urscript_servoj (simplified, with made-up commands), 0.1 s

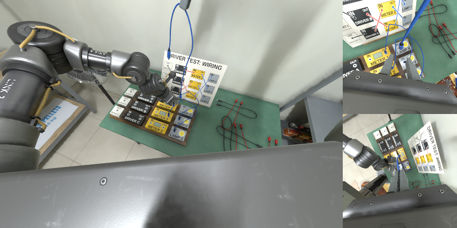R joints 143 14 -110 88 -69 46 -63, 517 -80 612, 16 20 -97, 80 -60 0, 3. L joints 93 10 -109 110 -44 -22 120, 486 -58 231, 26 -48 -84, -88 -47 0, 34. Torso joints 874. Base. Camera 116 -5 732, 48 -5 -87, -9 -100 0
right: servoj([2.5040, 0.2445, -1.9275, 1.5320, -1.2031, 0.8077, -1.1021])
right: rq_move(248)
left: servoj([1.6181, 0.1816, -1.8952, 1.9192, -0.7644, -0.3908, 2.0945])
left: rq_move(176)
set_torso([0.874])
set_base([0.000, 0.000, 0.0000])

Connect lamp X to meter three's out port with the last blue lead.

right: rq_move(254)
left: servoj([1.6105, 0.1499, -1.8874, 1.8611, -0.7641, -0.3661, 2.0805])
left: rq_move(181)
set_base([0.000, 0.000, 0.0001])
